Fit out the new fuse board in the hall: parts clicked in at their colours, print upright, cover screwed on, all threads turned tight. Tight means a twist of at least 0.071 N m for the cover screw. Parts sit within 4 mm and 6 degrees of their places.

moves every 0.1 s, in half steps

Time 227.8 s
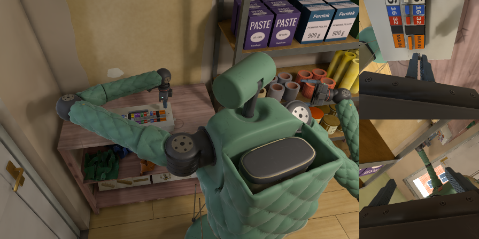C545 R649717516401495513490592463110e708769393 L474759535500600500505500600008e377686456

L520534492501484499500
L504520496
hold
L499496496500500500500
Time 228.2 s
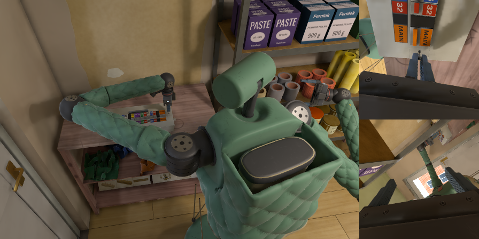C545 R649717516401495513490592463110e708769393 L476764534500600500498500600008e378689458

L500496497
L499500499
L497504500
L496508499
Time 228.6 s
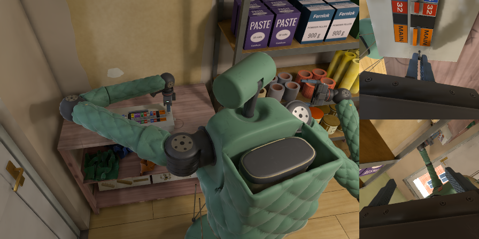C545 R649717516401495513490592463110e708769393 L476765535500600500498500600008e378690458

L497508497
L499508499
L500506497
hold
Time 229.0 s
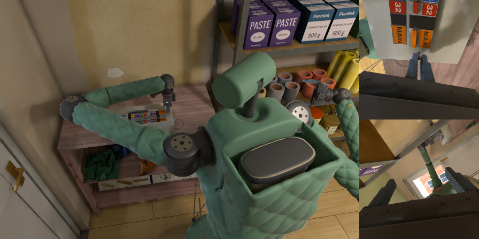C545 R649717516401495513490592463110e708769393 L476767535500600500498500600008e378691458

L499502496
L497502497
L499504499
L499506499
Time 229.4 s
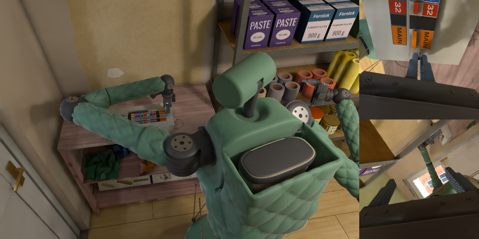C545 R649717516401495513490592463110e708769393 L476768535500600500498500600008e378691458

L500510497
L500510497
L499508499
L497506497
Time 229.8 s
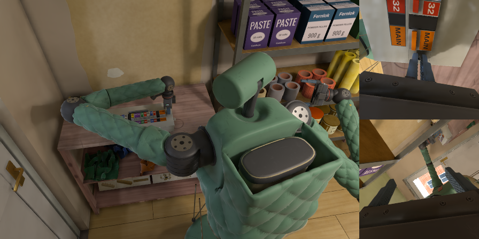C545 R649717516401495513490592463110e708769393 L476770535500600500498500600008e378693458

L497504497
L499502499
L499500499
hold
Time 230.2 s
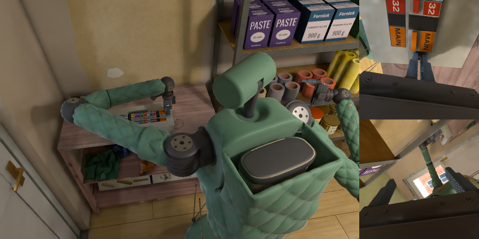C545 R649717516401495513490592463110e708769393 L476771534500600500498500600008e378693458

hold
L499500499500544500500e500494503
L497500497500588500500
L497500497500610500500e500488503
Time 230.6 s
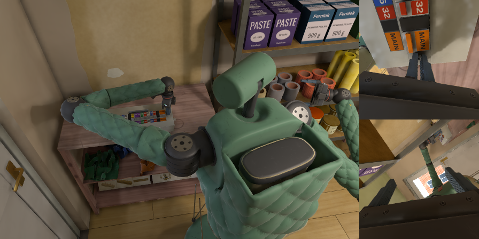C545 R649717516401495513490592463110e708769393 L476771534500600500527500596008e378692459

L497500497500614500500
L497500497500612500500
L497500497500612500500e501492504
L496500496500612500500
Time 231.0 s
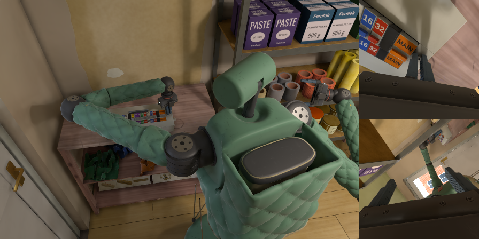C545 R649717516401495513490592463110e708769393 L476771534500600499588500547008e378690459

L496500496500614500500e503490506
L494500497500614500500
Re503498506 L494500497500614500500e503488506
L494500497501612501500
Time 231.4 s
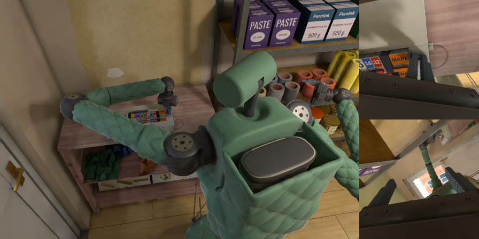C545 R649717516401495513490592463110e708769393 L476771534500600499595499468008e378688459

L494500497501610501500
Re504500507 L494500500500612500500e503490506
L494500500500610500500
L494500500501612501500
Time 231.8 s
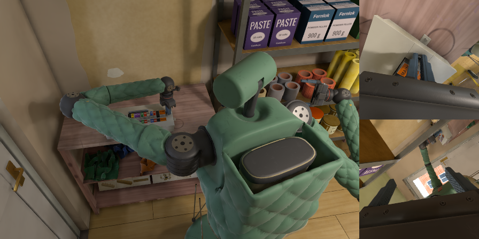C545 R649717516401495513490592463110e708769393 L476771534501600499544499410008e379686459

L494500500501612501500e503488506
L494500500501610501500
L494500500501612501500
L496500501501614501500e503492506
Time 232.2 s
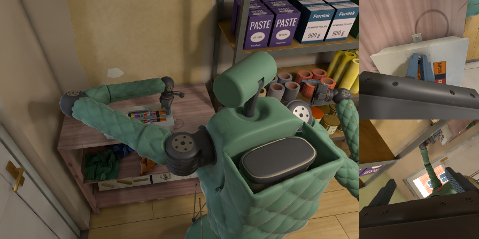C545 R649717516401495513490592463110e708769393 L476771534501600499465499406008e379685460

L496500501501612501500
L496500501503610500500
L497500500503612500500e506492506
Re503500506 L497500500503612500500
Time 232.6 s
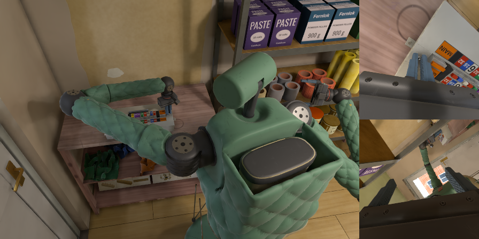C545 R649717516401495513490592463110e709770394 L476771535501600499408500460008e379683460

L497500500503612500500
L497498500503612500500
L497498500503612500500
L499498499503612500500e506494506
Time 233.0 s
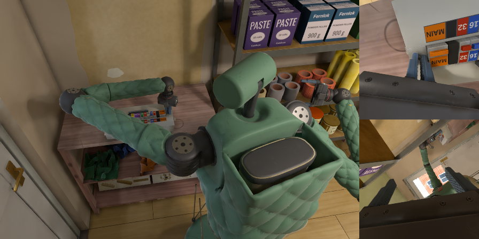C545 R649717516401495513490592463110e708769393 L476771535500600499407501537008e380681461

L499498499503582500500
L499498499501538501500
hold
hold
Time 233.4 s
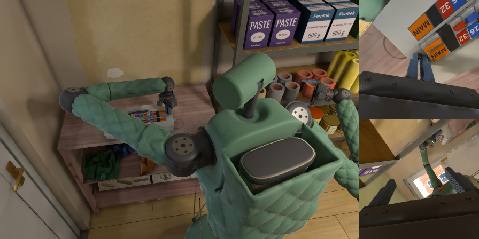C545 R649717516401495513490592463110e709770394 L476771534500600500426500568008e380680461

L499498499503502500510
L499498499500496500505
L499498499500458500500
L499498499500416500500e501504504
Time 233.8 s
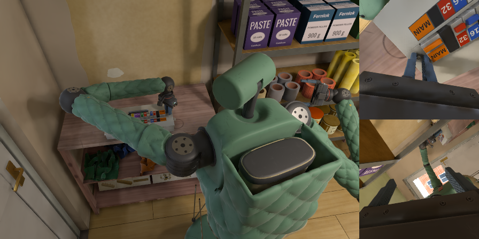C545 R649717516401495513490592463110e709770394 L476771535500600500420500560013e380681461

L499498496501392501500
L499496496501390501500
L499498496500390500500e501508501
Re504500507 L499496499500388500500
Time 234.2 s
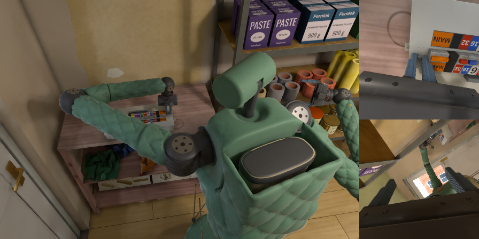C545 R649717516401495513490592463110e708770393 L476771534500600500401500485013e380682460

L499498499500390500500
L499496499500388500500
L499502496500386500500
L500496497501390501500e500510503
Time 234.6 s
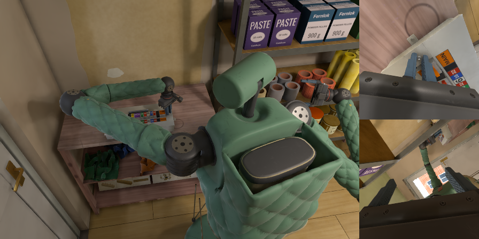C545 R649717516401495513490592463110e708769393 L476771535500600500443499418013e379684460

L500496497500388500500
L500498497501390499500e501510501
L499500496500388500500
L499496499500390500500e501510501
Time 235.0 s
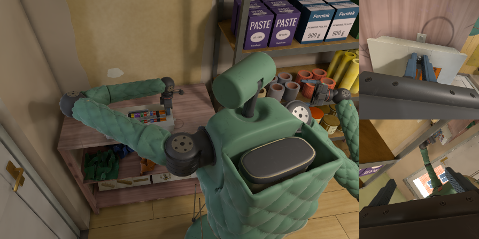C545 R649717516401495513490592463110e708769393 L476771534500600500520500402013e379686460

Re504498507 L499496499500390500500
L500500497500388500500
L499496499500388500500
L499504496500386500500
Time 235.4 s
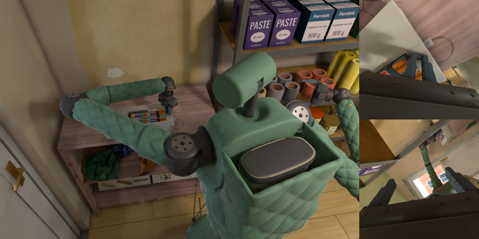C545 R649717516401495513490592463110e708769393 L476771534500600499584500446013e379687460

L499496499501388499500e499512499
L500496497500388500500
L500496497500388500500e499508501
L500500497500388500500
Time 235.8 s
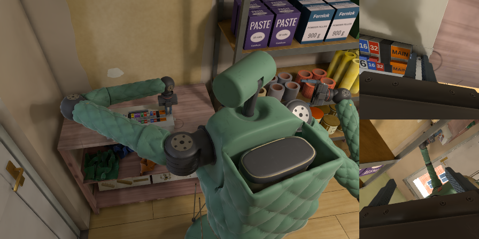C545 R649717516401495513490592463110e708769393 L476771534500600499597500524013e379689459

L499496499500390500500e499506501
L497496497500390500500
L497498497500386500500
L500498497500388500500e501514501
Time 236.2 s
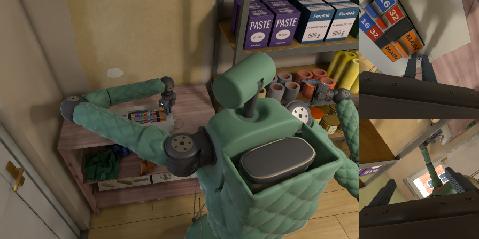C545 R649717516401495513490592463110e708770393 L476771535500600499549500587013e378692458

L500498497501390501500
L499498499501388501500e500508503
Re506504509 L499500496501406499487
L499496499501448499500
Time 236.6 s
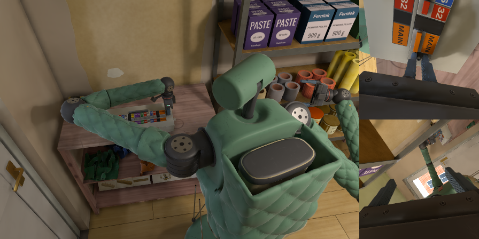C545 R649717516401495513490592463110e709770394 L476771534500600500476500597009e378693458

L499494499500500500500
L499494499500558500500
L499494499500598500500
L499494499500610500500e501492504
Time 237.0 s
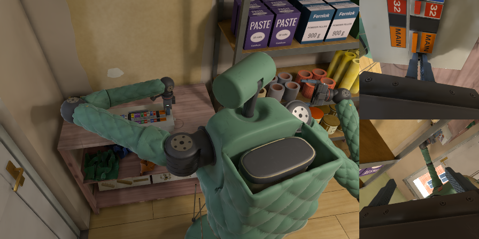C545 R649717516401495513490592463110e708769393 L476771534500600500506500600008e378693458

L499494499501612499500
L499494499500612500500e504490507
L499494499500612500500
L499494496500614500500e503488506
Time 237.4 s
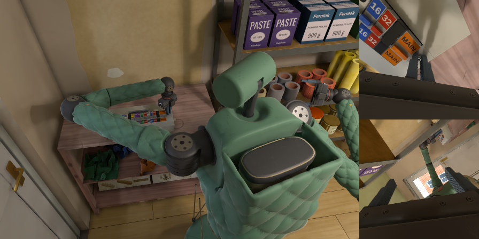C545 R649717516401495513490592463110e708769393 L476771535500600500576500565008e378691459

L499494496500614500500
L497494497500616500500e503488506
L497494497500616500500
Re504496507 L497494497500616500500e503486506
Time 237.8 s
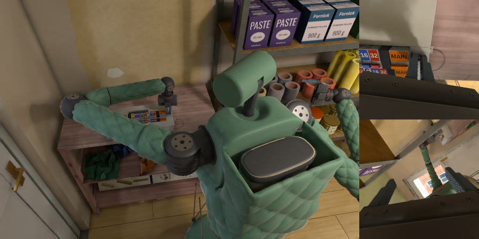C545 R649717516401495513490592463110e708768393 L476771535500600500599500487008e379689459

L496494496500616500500
Re506500509 L496494496500618500500e503488506
L496494496500618500500
L494494497500614500500e506490506
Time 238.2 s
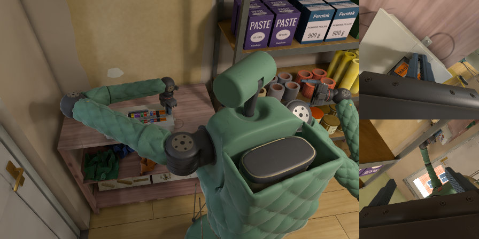C545 R649717516401495513490592463110e708769393 L476771535500600500557500418008e379687460

Re506504509 L494494497500616500500
L494494497500616500500
L494494497500618500500
L494494497501614501500
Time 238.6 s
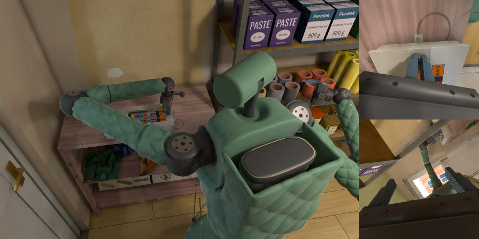C545 R649717516401495513490592463110e708769393 L476771534500600500476500403008e379685460

L494494500501612501500e503492506
Re504500507 L494494500501612501500
L494494500501612501500e507486507
Re506506509 L494494500501612501500
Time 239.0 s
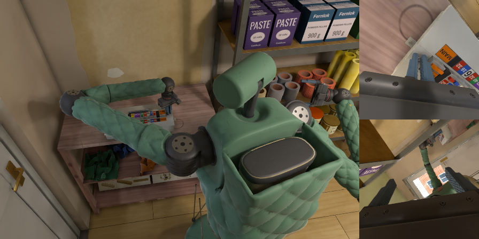C545 R649717516401495513490592463110e709770393 L476771534500600500413500450008e379683460

L494494500501610501500
L496494501501608501500
L496494501500610500500
L497494500500612500500e500494503
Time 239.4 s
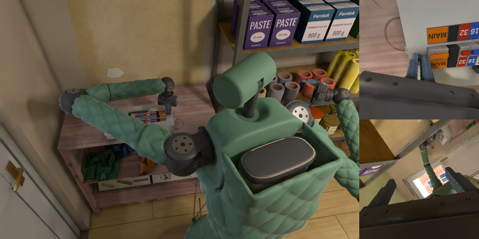C545 R649717516401495513490592463110e708769393 L476771534500600500404500528008e380682461

L497494500501590499500
L497494500503550500500
hold
hold
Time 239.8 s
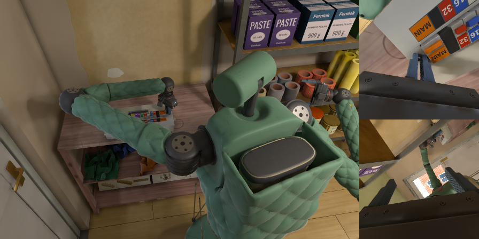C545 R649717516401495513490592463110e708768393 L476771534500600500424500565008e380681461

L500498497500500500500
hold
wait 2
L499496499500500500510
L497496500500494500505
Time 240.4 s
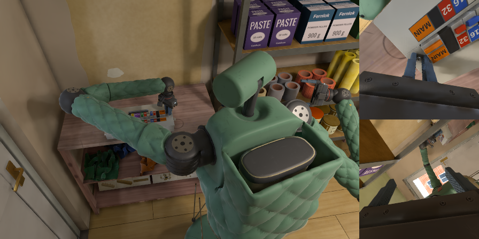C545 R649717516401495513490592463110e708768393 L476771534500600500424500565018e380681461

L497496500500458500500
L500498497500416500500e500506503
Re504500507 L500498497500394500500
L500496497501390501500e500506503
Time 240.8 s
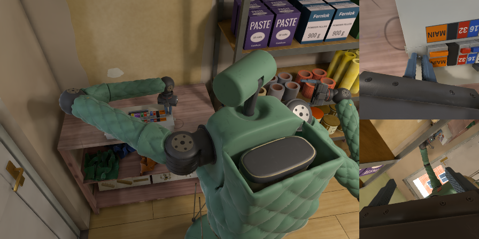C545 R649717516401495513490592463110e708768393 L476771535500600500401500511013e379682461

Re506504509 L500498497500390500500
L500498497501388499500e501508501
L499504496500390500500
L499496499500392500500
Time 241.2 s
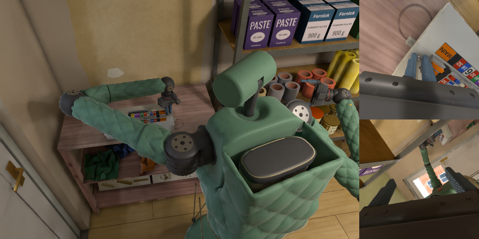C545 R649717516401495513490592463110e708768393 L476771534500600500422500437013e379684460

L499498499500388500500e503510503
Re504500507 L500496497500384500500
L500496497500384500500
L499496499501382501500
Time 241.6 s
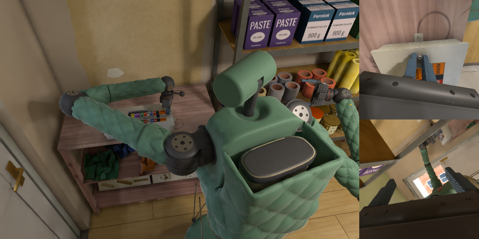C545 R649717516401495513490592463110e708768393 L476771535500600500495500400013e379684460

L499504496500384500500
L499498499500386500500
L499498499500382500500e499514501
L500498497500384500500
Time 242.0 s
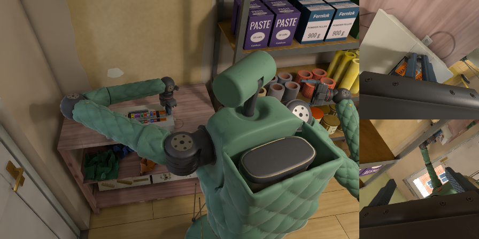C545 R649717516401495513490592463110e708768393 L476771535500600499571500430013e379688460

L500496497500382500500e499506501
L499498496500386500500
L499496499500384500500
L499496499501382499500e500510500
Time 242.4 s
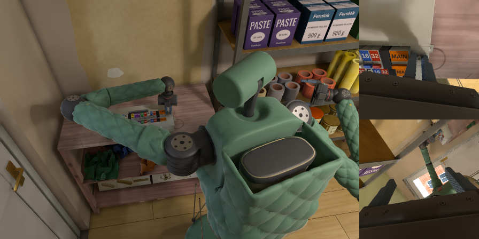C545 R649717516401495513490592463110e708769393 L476771535500600499600500506013e378691459

Re503498506 L500498497501384499500
L499498496500386500500
L499496499500382500500
L499504496500384500500
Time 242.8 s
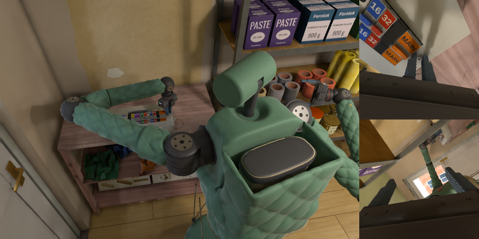C545 R649717516401495513490592463110e708768393 L476771534500600500562500578013e378692458

L499496499500388500500
L500498497500390500500e501514501
L500498497500390500500
L500496497500398500488e501510501
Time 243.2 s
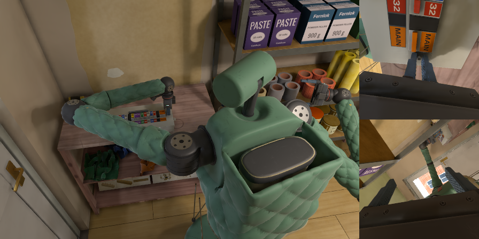C545 R649717516401495513490592463110e708768393 L476771534500600500487501599013e378695458

L497498497500436500500
L497498497503484500500
L497498497503544500500
L497498497500588500500e504490507
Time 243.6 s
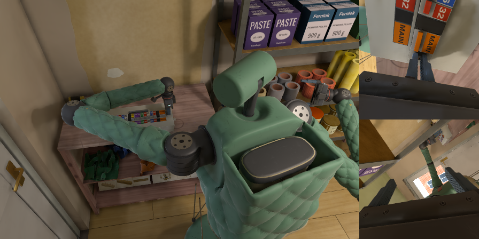C545 R649717516401495513490592463110e708768393 L476771534501600500490500599008e378696457

L497498497500608500500
L499498499500614500500e501482507
Re504500507 L497498497500614500500
L497498497501616501500
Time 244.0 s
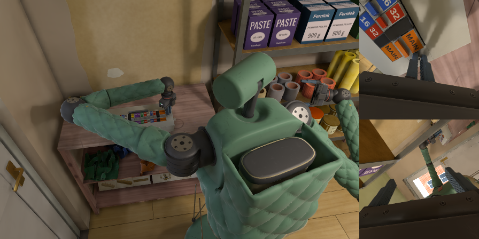C545 R649717516401495513490592463110e708769393 L476771534501600500565500576008e378693458

L497498497501618501500
L497498497501616501500
L497498497500620500500e504492507
L497498497500616500500
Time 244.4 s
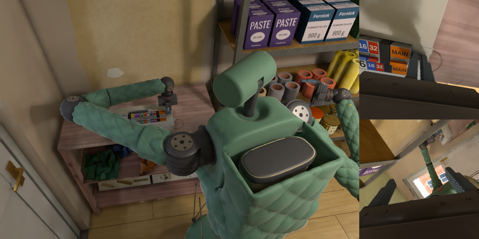C545 R649717516401495513490592463110e708768393 L476771534501600500600499503008e378691458

L497498497500620500500e504484510
L497498497501620501500
L497498497501618501500
L497498497501618501500e503488506
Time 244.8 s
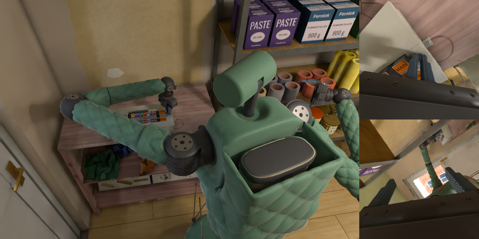C545 R649717516401495513490592463110e708768393 L476771534500600500569499427008e378689459

L497498497501616501500
L497498497501618501500
Re504500507 L497498497501616501500e504490507
L497498497501618501500
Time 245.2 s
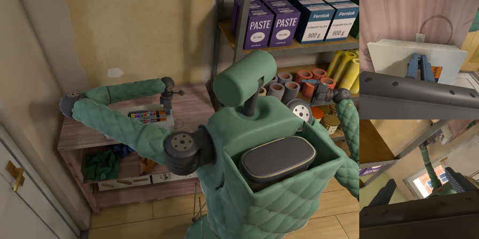C545 R649717516401495513490592463110e708768393 L476771534500600500492500400008e379686460

L497498497501618501500
L497496497501614501500e506490506
Re506504509 L497496497501612501500
L497496497501610501500
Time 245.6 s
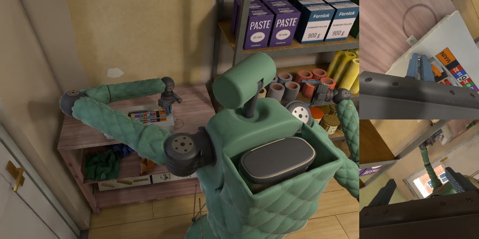C545 R649717516401495513490592463110e708770393 L476771534500600500421500438008e379684460

L497496497501612501500
L497496497500612500500
L497496497500610500500e503492506
Re503498506 L497496497501612501500
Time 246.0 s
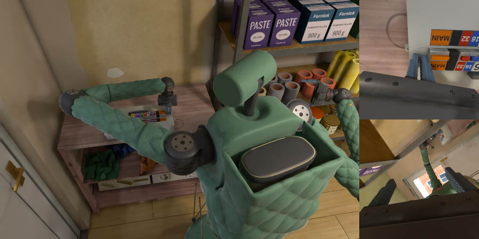C545 R649716516401495513490592463110e708768393 L476771534500600500401500514008e379683460

L497496497501612501500e507488507
Re507508510 L497496497500598500500
L497496497500560500500
hold
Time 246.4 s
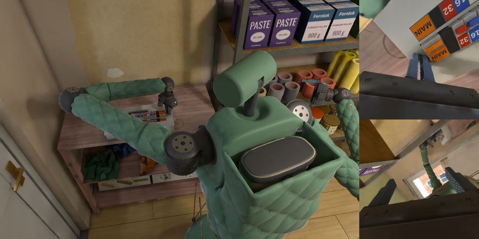C545 R649717516401495513490592463110e708768393 L476771534501600500424500564008e380680460

hold
hold
L500498497500500500500
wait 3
L497498497500502500510
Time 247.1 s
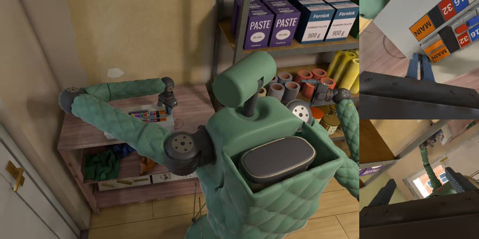C545 R649717516401495513490592463110e708768393 L476771534501600500424500565008e380680461

L497496497500496500505
L497496497499458501500
L499496499499416501500e504506507
L499498499500394500500
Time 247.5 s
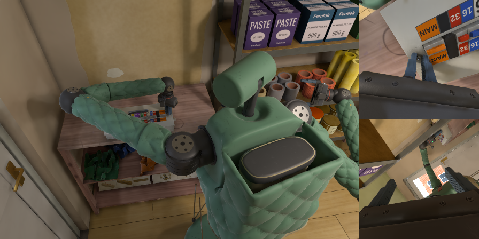C545 R649717516401495513490592463110e708769393 L476771534500600500408500540013e380681461

L500498497500390500500e499506501
L500498497500390500500
L501498499500388500500
L500500497500390500500e501512501
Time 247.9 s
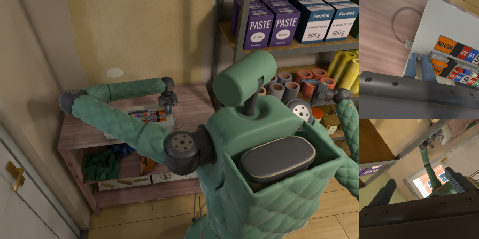C545 R649717516401495513490592463110e707768392 L476771534500600500408500462013e379683461

Re507504510 L499498499501390501500
L500498497500388500500
L499498499500386500500
L499502496500386500500
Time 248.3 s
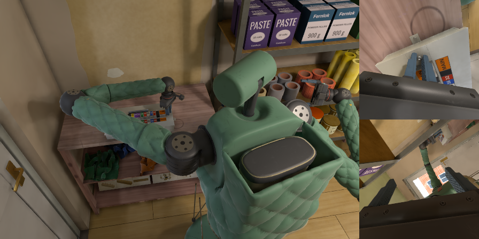C545 R649717516401495513490592463110e708768393 L476771534500600500464500407013e379684460

L499496499500384500500e501512501
Re504500507 L499498499500384500500
L500498497500384500500
L500496497500382500500
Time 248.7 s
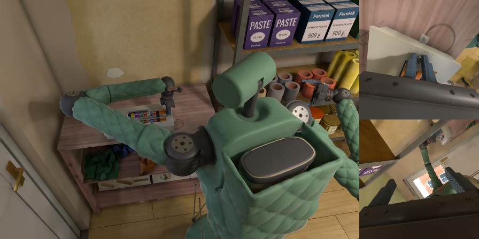C545 R649716516401495513490592463110e708768393 L476770535500600500545500411013e379685460

L497502494500382500500
L497498497500384500500
L499498499500384500500e500510503
L499498499500384500500
